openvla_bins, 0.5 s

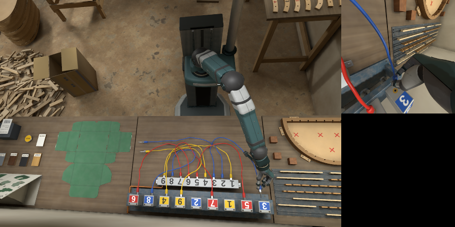R 469 384 1121, -25 92 30, 94 16 29, 1, tips 13 36 124, 16 59 127, 7 45 63. Base. Camera 1388, -14 -37 -92

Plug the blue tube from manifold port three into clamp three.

124 134 125 128 129 130 0 128 131 127 129 125 126 128 128 128 128 128 128
